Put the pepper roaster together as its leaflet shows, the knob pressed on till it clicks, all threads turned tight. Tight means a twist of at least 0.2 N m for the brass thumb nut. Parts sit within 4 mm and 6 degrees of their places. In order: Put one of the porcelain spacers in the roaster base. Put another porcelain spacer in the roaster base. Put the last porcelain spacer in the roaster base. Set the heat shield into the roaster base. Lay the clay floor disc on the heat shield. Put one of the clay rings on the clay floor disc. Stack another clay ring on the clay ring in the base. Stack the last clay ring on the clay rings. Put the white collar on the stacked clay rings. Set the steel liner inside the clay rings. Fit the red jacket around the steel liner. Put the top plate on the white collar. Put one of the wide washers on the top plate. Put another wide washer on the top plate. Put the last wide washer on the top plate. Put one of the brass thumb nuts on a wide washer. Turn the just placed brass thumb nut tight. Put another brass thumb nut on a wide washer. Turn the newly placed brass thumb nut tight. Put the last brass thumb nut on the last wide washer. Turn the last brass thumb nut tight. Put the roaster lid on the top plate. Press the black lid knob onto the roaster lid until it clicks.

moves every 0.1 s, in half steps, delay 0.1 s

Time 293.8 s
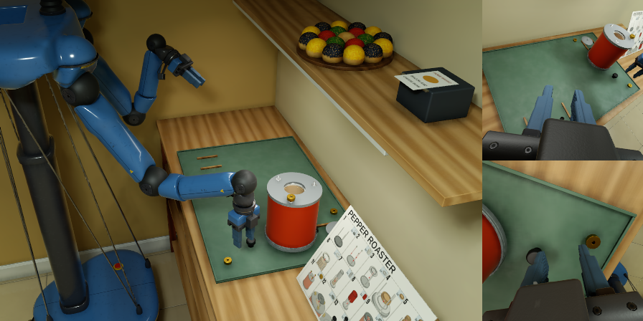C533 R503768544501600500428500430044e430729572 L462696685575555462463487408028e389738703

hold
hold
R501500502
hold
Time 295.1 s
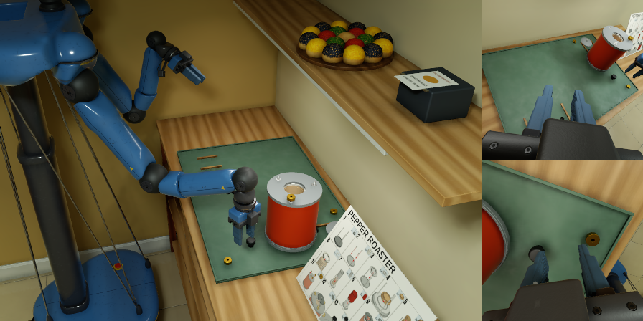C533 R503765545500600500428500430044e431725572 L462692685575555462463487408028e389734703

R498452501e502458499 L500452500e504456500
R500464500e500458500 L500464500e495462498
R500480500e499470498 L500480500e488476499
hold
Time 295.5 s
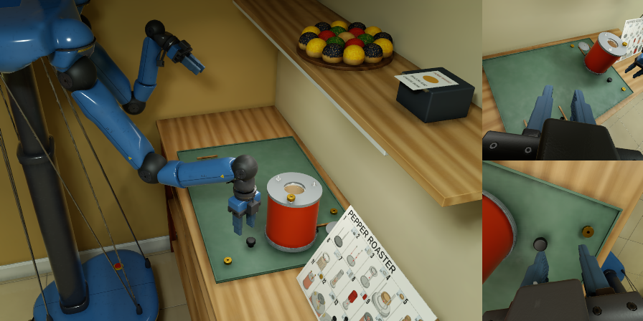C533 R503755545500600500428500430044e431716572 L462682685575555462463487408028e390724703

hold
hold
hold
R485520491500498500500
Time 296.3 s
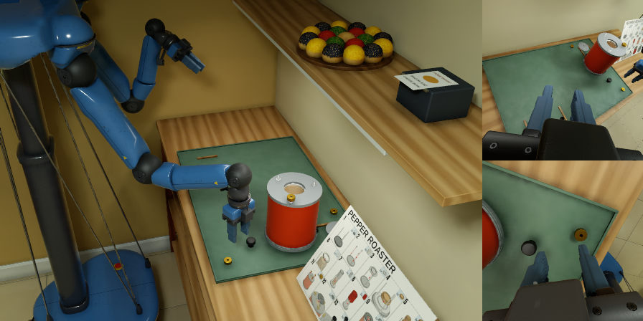C533 R497763541500600500429500430044e425718572 L462681686575555462463487408028e389723703

R471548484
R485524491
hold
R500498500
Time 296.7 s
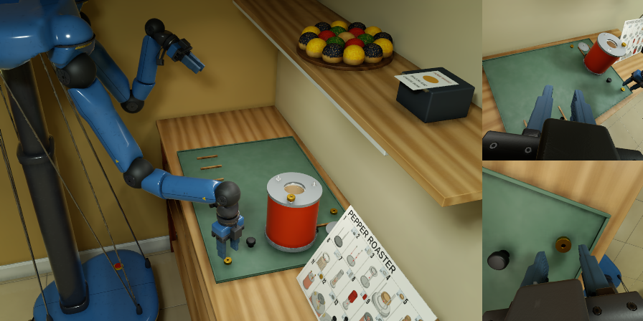C533 R490774538500600500429500429044e419722572 L462681685575555462463487408028e389723703

hold
R498502501
R498522501
R500542500
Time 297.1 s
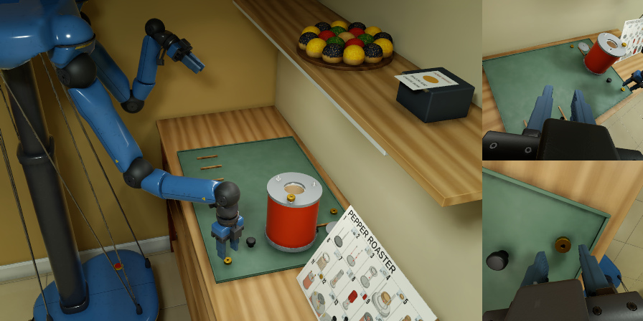C533 R490775538500600500429500429044e418722572 L462681685575555462463487408028e389723703

R500548500500502500500
R500540500
R498522501
hold
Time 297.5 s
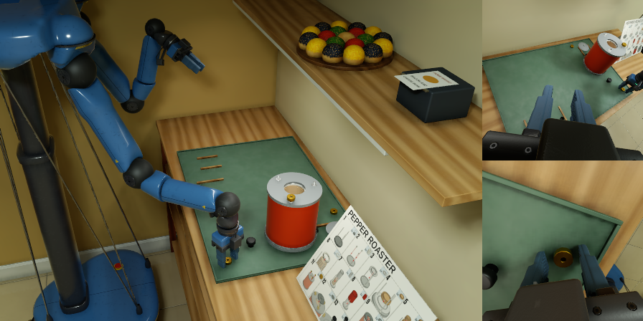C533 R490784538500600500429500430044e418722572 L462681685575555462463487408028e389723703

hold
R500498500500500500470
hold
hold
hold
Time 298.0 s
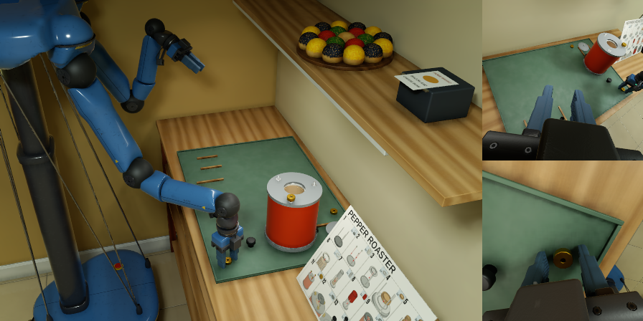C533 R490784538500600500429500430036e418722573 L462681685575555462463487408028e389723703

hold
hold
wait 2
R503474501500498500500
R506446504499496498500
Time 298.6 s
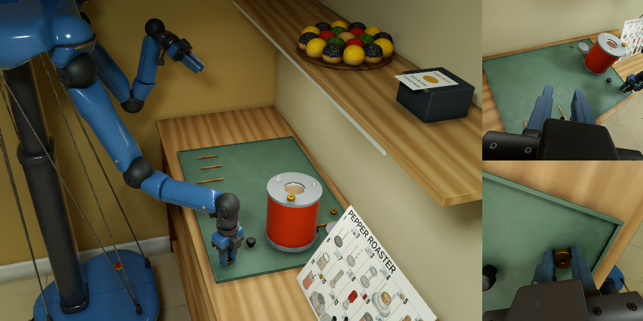C533 R490785538500600500429500430025e418722573 L462681685575555462463487408028e389723703

R517424514498486495500
R531412526497476493500
R541406534496472491500
R547406536495470489500
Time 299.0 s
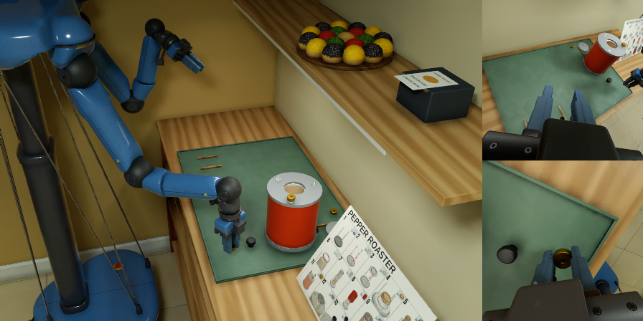C533 R494769541504600498437501423025e420721574 L462681685575555462463487408028e389723703

R548410538494468487500
R548410538493466485500
R548410540493466485500
R551410541493468485500
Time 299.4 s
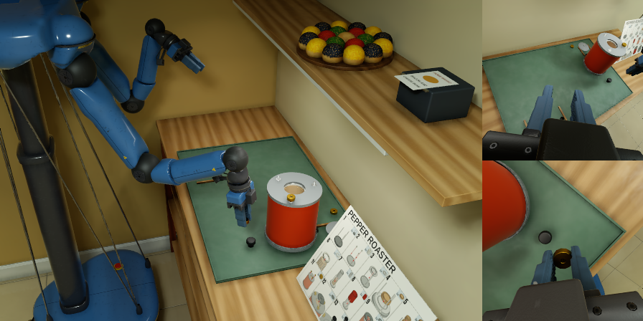C533 R505749549514599496458502409025e425719576 L462681685575555462463487408028e389723703

R554418548493468485500
R556430556495468489500
R560450570497466497500
R560468581497466503500
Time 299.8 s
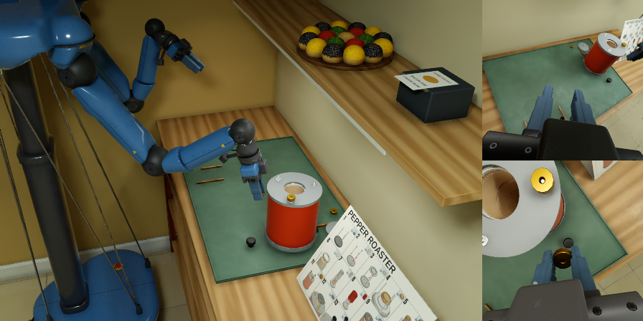C533 R517731560525597496482501402025e434713578 L462681685575555462463487408028e389723703

R553480586498466510500
R547488580499468513500
R535496559499472518500
R521502537497474523500
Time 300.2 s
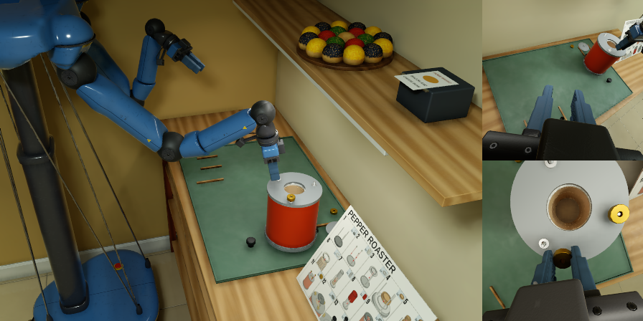C533 R529726578519598500508499400025e446702585 L462681686575555462463487408028e389723703

R506506519497478523500
R498504505497484519500
R496502500499492512500
hold
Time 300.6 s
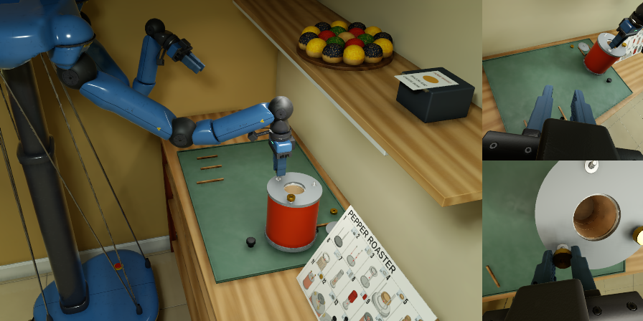C533 R532727583502600500524500403025e454692588 L462681686575555462463487408028e389723703

hold
hold
R498504501500498500500
R496508502500496500500
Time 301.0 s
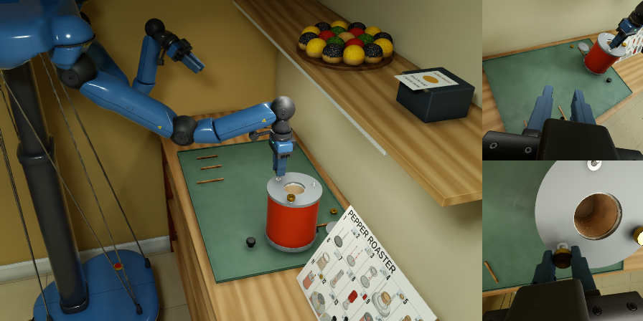C533 R531727583500600500525500403025e455691588 L462681685575555462463487408028e389723703

R496510500
R499508498
R500508500
R500506500
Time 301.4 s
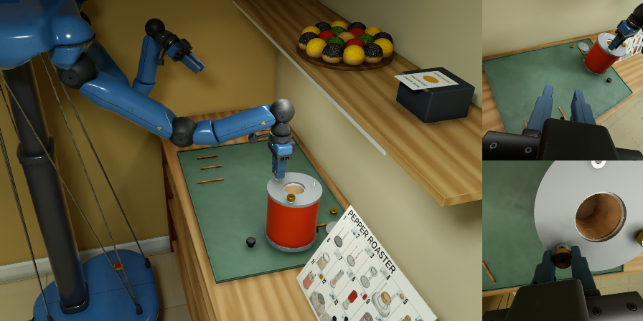C533 R531730583500600500527500404025e454692588 L462681685575555462463487408028e389723703

R498508501
R500510500
hold
hold
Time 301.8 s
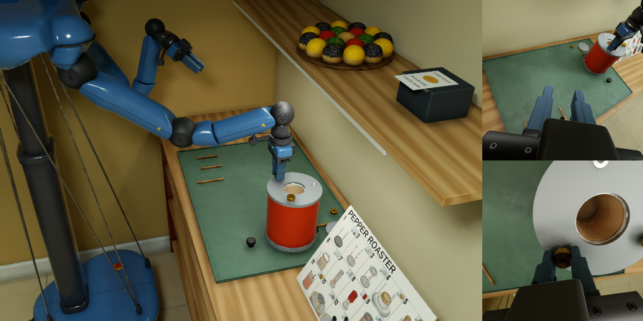C533 R531732583500600500527500404024e454693588 L462681685575555462463487408028e389723703

R498500501
hold
R498500501502510499500
R498500501502550499500
R498500501500588500500
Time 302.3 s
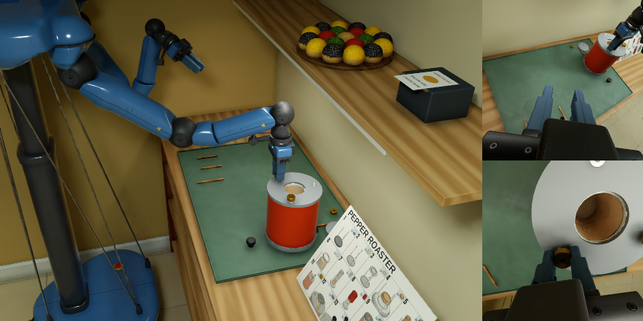C533 R531732583500600500519500402024e454693588 L462681685575555462463487408028e389723703

R498500501502602499500
R498500501502606499500
R497500499500606500500
R497500499500606500500
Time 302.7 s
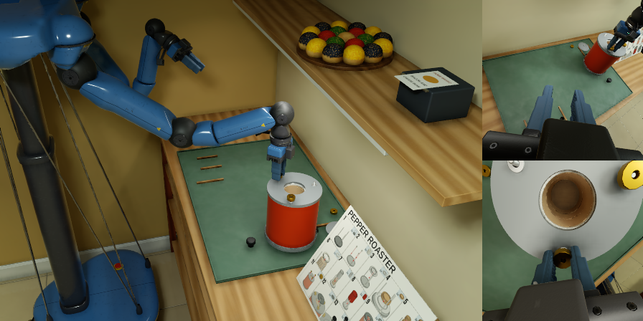C533 R531732583500600500444500417024e453693588 L462681685575555462463487408028e389723703

R497500499502608499500
R497500499502608499500
R497500499502606499500
R497500499502606499500
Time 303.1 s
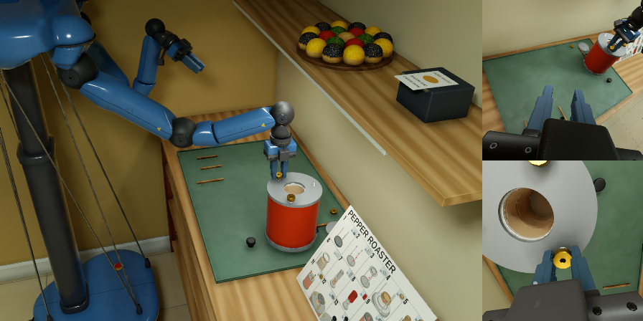C533 R531732583500600500401500484024e453693588 L462681686575555462463487408028e389723703

R497500499502606499500
R497500499500608500500
R497500499500608500500
R497502499502606499511
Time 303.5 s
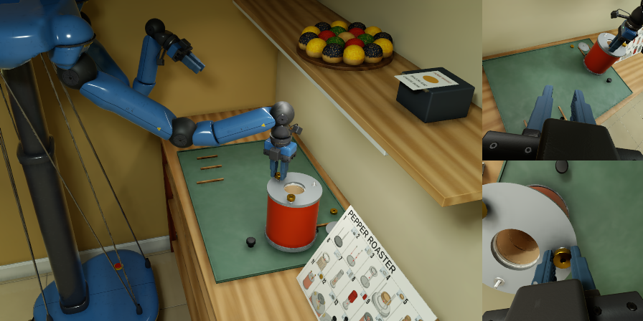C533 R531732583501600500421501561024e454693588 L462681686575555462463487408028e389723703

R496502500502606499500
R496502500500586500500
R496502500501506502500
R497500499500428500500
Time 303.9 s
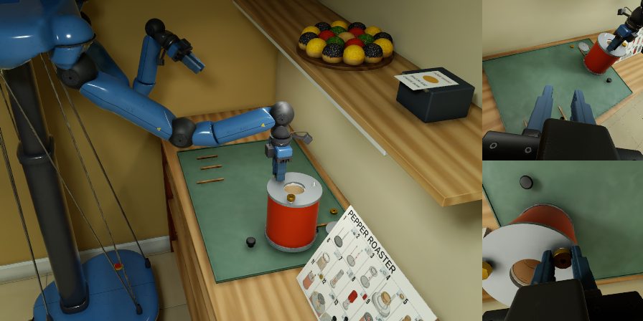C533 R531732583500600500473500596033e453693588 L462681685575555462463487408028e389723703

R499498498500396500500
R500498500500392500500
R500498500500392500500
R500500500499390498500
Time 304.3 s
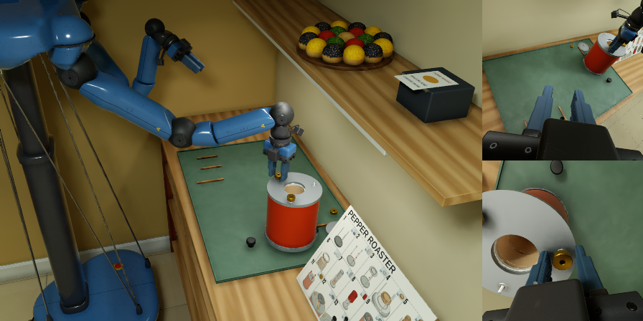C533 R531732583500600500414500551035e453693588 L462681685575555462463487408028e389723703

R500500500499390498500
R498500501500390500500
R498498501500392500500
R500498500500392500500
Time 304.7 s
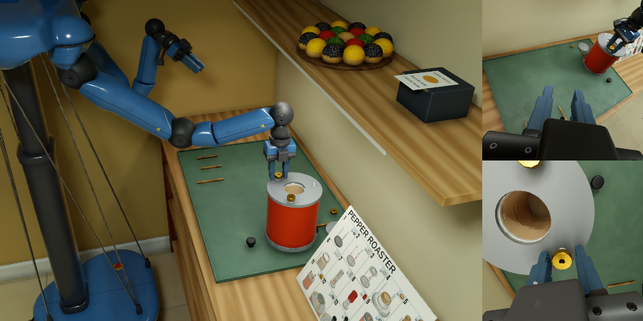C533 R531732583501600500405501469035e453693588 L462681685575555462463487408028e389723703

R500500500498390501500
R499500498498390501500
R500500500500390500500
R500498500500390500500
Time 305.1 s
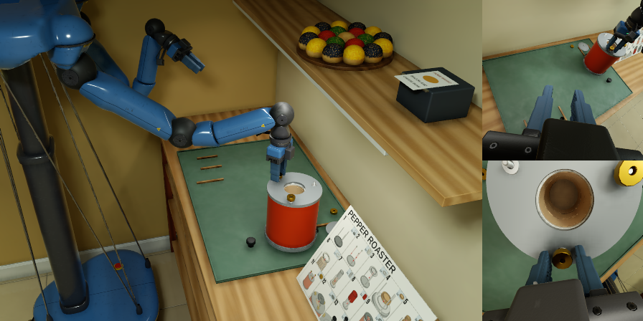C533 R531732583500600500459500409035e453693588 L462681685575555462463487408028e389723703

R500498500499392498500
R498498501499392498500
R498500501500390500500
R500500500500390500500
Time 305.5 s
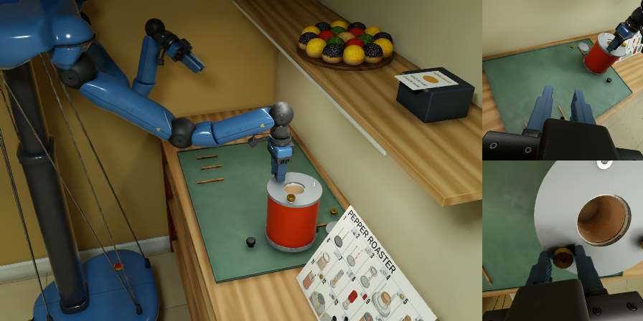C533 R531732583501600500540500408035e453693588 L462681685575555462463487408028e389723703

R500500500500390500500
R499500498498390501500
R499498498497390499500
R500498500499390498500
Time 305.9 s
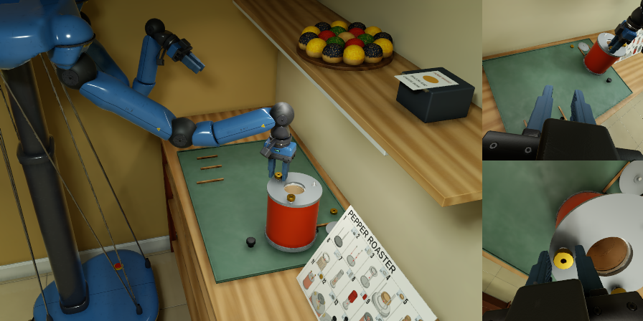C533 R531732583500600500595500469035e453693588 L462681685575555462463487408028e389723703

R498500501500392500500
R498500501500392500500
R500500500500390500500
R500500500500390500479
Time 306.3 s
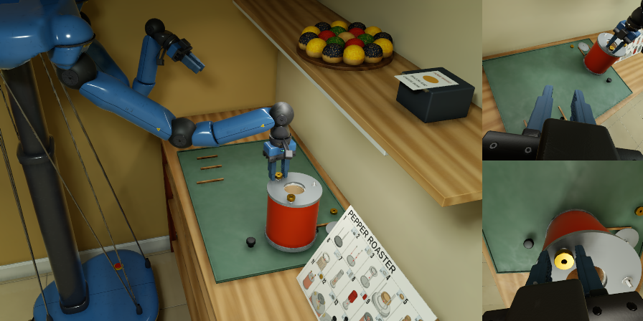C533 R531732583500600500587499549035e453693588 L462681685575555462463487408028e389723703

R500498500499392498500
R500498500499402498500
R498500501500442500500
R498500501500480500500
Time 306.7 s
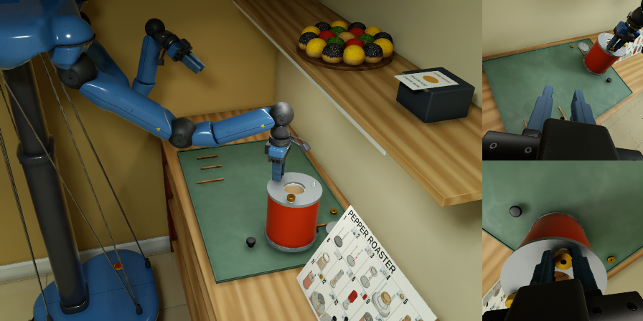C533 R531732583501600500530499595025e453693588 L462681685575555462463487408028e389723703

hold
hold
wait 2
R497500499500548500500
R497500499501594502500
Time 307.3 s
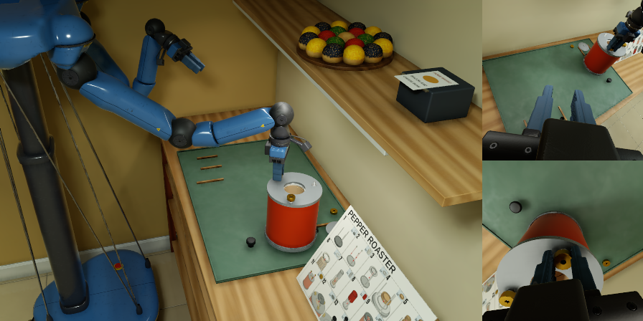C533 R531732583501600500526499596025e453693588 L462681685575555462463487408028e389723703

R499500498501608502500
R499500498500608500500
R499500498500608500500
R499500498501610502500
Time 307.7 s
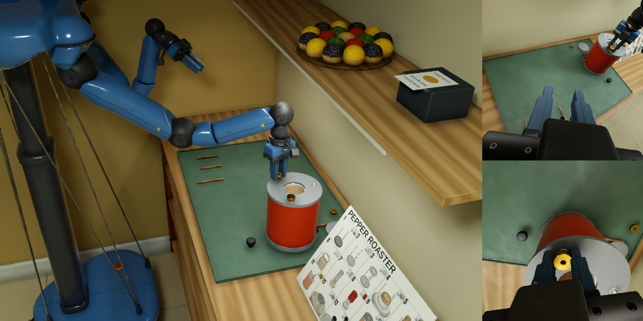C533 R531732583501600500586499551024e453693588 L462681686575555462463487408028e389723703

R499498498503610501500
R497498497502610499500
R497498497500610500500
R497498497500610500500
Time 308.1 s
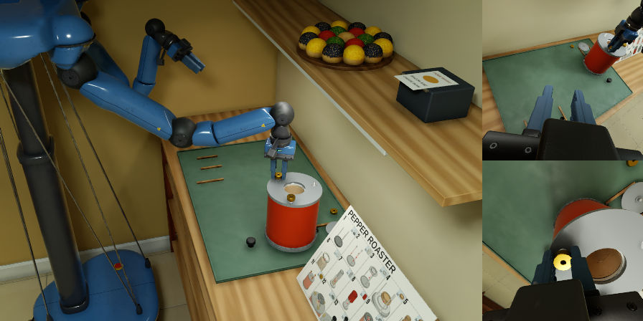C533 R531732584501600500596499471024e453693588 L462681686575555462463487408028e389723703

R497498497500610500500
R495498498501610502500
R495498498503610501500
R495498498502610499500
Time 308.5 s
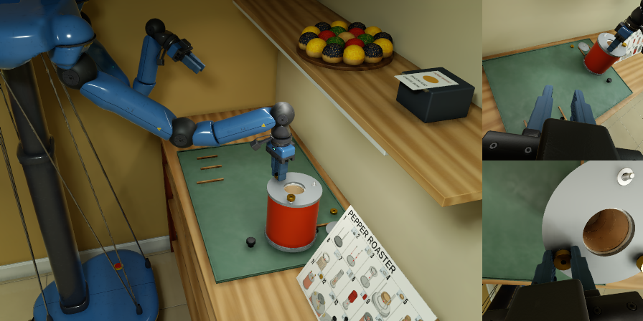C533 R532732583501600500542500409024e454693588 L462681686575555462463487408028e389723703

R495498498501608502500
R494498501501608502500
R494498501503610501500
R494498501503610501500
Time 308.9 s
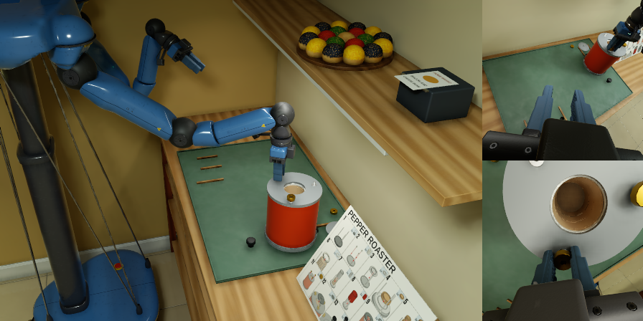C533 R532732583501600500461500408024e453693588 L462681685575555462463487408028e389723703

R494498501503610501500
R495498502503610501500
R496498502502610499500
R496498502502608499500
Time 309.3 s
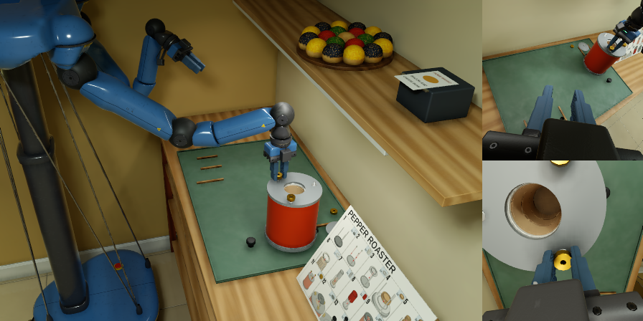C533 R531732583501600500405500468024e453693588 L462681685575555462463487408028e389723703

R496498502502608499500
R496498502502610499500
R499498503502610499500
R499498503502608499511
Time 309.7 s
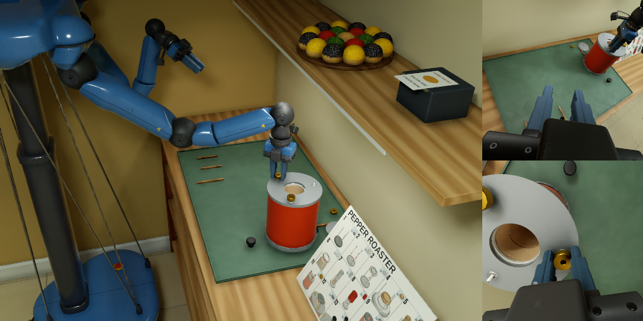C533 R531732583500600499413500549024e453693588 L462681685575555462463487408028e389723703

R499498503502610499500
R498498501502594499500
R500498500502516499500
R500498500500434500500
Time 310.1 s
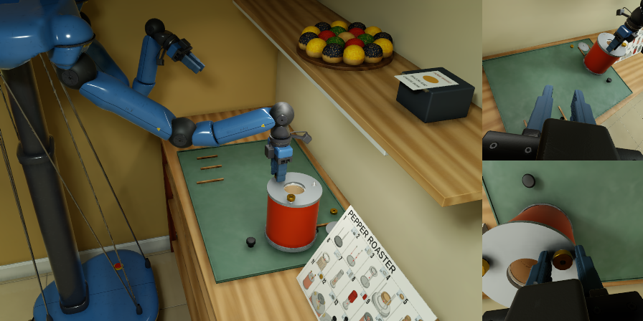C533 R531732583500600500473500596035e453693588 L462681685575555462463487408028e389723703

R500498500499398498500
R500500500499390498500
R500500500500390500500
R500500500500390500500
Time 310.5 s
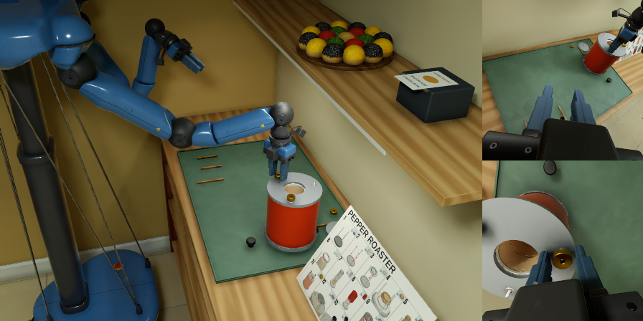C533 R531732583501600500421501561035e453693588 L462681685575555462463487408028e389723703

R500498500500390500500
R498498501500392500500
R498500501499392498500
R499500498499390498500
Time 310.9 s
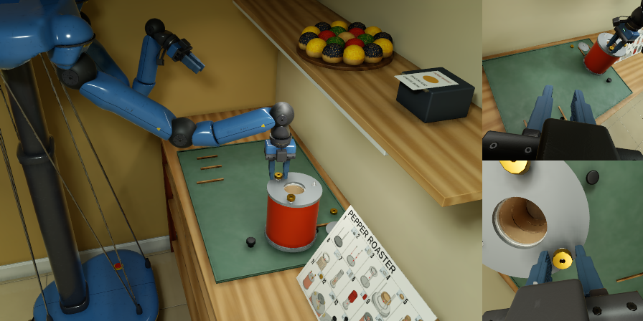C533 R531732583500600501402500482035e453693588 L462681685575555462463487408028e389723703

R499500498498390501500
R500498500498390501500
R501498502500390500500
R500500500500390500500
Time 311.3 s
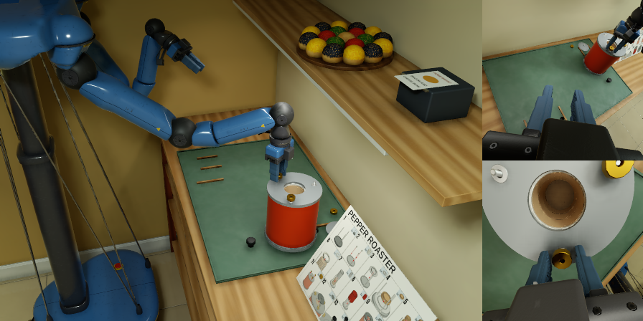C533 R531732583500600500448500415035e453693588 L462681685575555462463487408028e389723703

R497500499500392500500
R498500501500392500500
R500498500499390498500
R500498500499390498500
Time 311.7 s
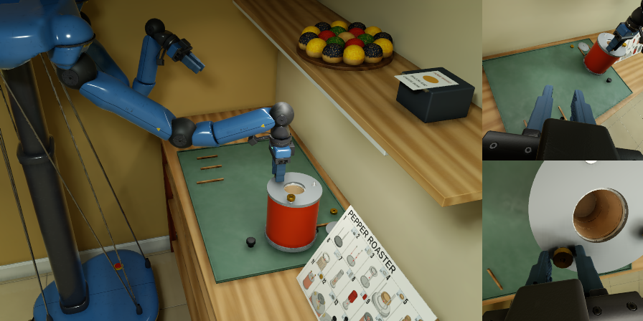C533 R531732583500600500528500404035e453693588 L462681685575555462463487408028e389723703

R500500500500392500500
R500500500498392501500
R500498500497390499500
R498498501500390500500
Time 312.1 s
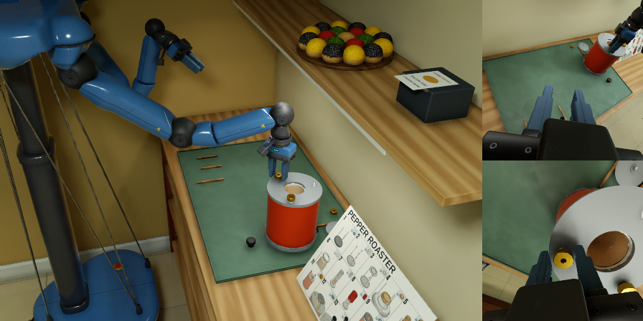C533 R531732583500600500590500456035e453693588 L462681685575555462463487408028e389723703

R498500501500392500500
R499500498500390500500
R500500500500390500500
R500498500499390498479
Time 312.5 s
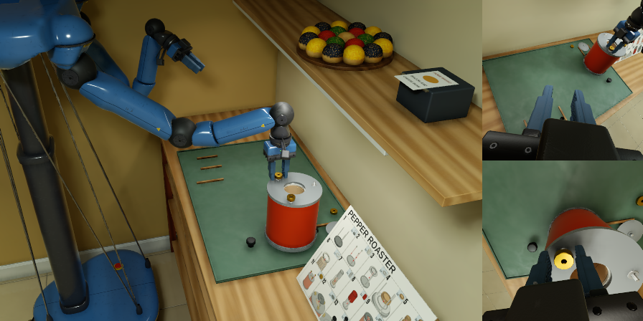C533 R531732583500600500592500538035e453693588 L462681685575555462463487408028e389723703

R500498500499390498500
R498500501500398500500
R498500501500438500500
R497500499500480500500
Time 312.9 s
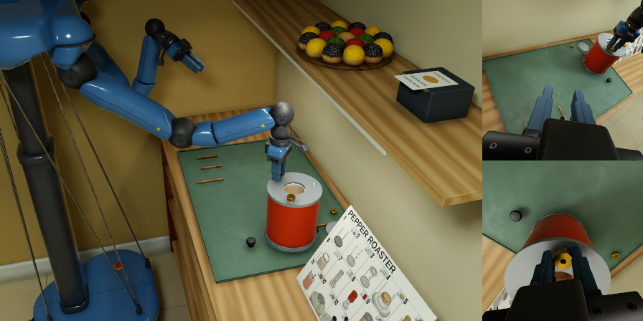C533 R531732583501600500535500594026e453693588 L462681685575555462463487408028e389723703

hold
R497500499500500500500
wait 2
R498500501500546500500
R498500501500594500500
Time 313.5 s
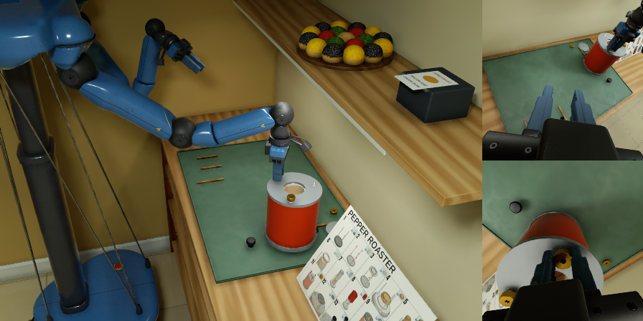C533 R531732583501600500526499596025e453693588 L462681686575555462463487408028e389723703

R497500499501610502500
R497500499501608502500
R497500499500608500500
R497500499500610500500
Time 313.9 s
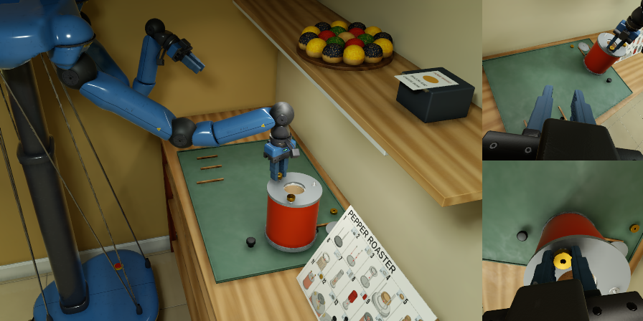C533 R531732583501600500586499552025e453693588 L462681686575555462463487408028e389723703

R497500499501612502500
R497500499501610502500
R497500499500610500500
R497500499502610499500
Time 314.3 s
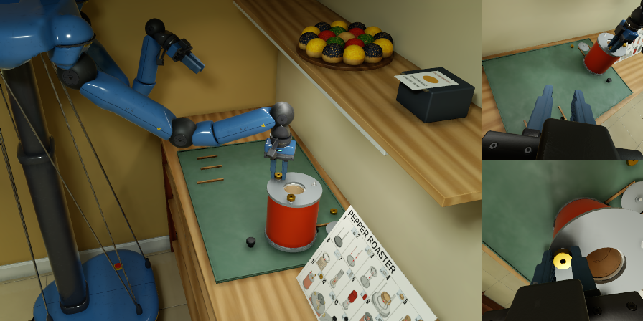C533 R531732583501600500596499471025e453693588 L462681686575555462463487408028e389723703

R497500499503610501500
R497500499501610502500
R496500500501610502500
R496500500501610502500
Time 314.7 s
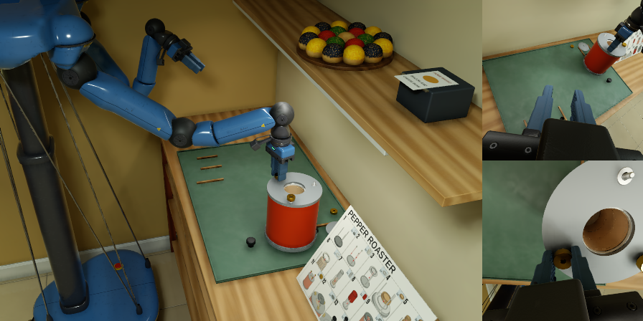C533 R531732583501600500542500409025e453693588 L462681686575555462463487408028e389723703

R496498500503610501500
R496498500503610501500
R496498500502610499500
R496498500502610499500
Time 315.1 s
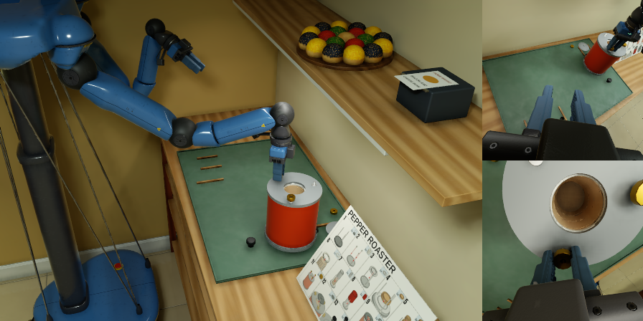C533 R531732583501600500461500408025e453693588 L462681685575555462463487408028e389723703

R496498500503610501500
R496498502503610501500
R496498502500610500500
R496498502500610500500
